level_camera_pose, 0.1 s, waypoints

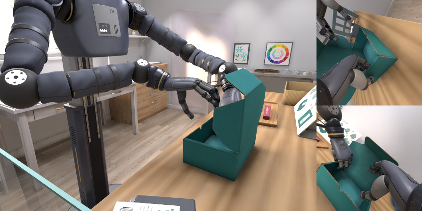R 133 187 566, 50 85 -16, 83 -53 -19, 68, tips 15 5 124, 21 88 126, 4 88 125, -12 88 122, -27 90 109. L 280 285 658, 39 88 -27, 60 -2 80, 13, tips 13 -35 122, 23 -62 124, 3 -63 124, -12 -64 121, -27 -64 110. Base. Camera 1195, 0 29 96, 100 2 0
R533547392550585484583447481068t500500500i500500500m500500500r500500500l500500500 L570571414539588473560498580013t500500500i500500500m500500500r500500500l500500500 B500500500

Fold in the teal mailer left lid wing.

R537551390536593493592463489068i501500500m500501499l500501500 L569556417525595482548504588051t501521502i498482501m501483501r500483501l500481499
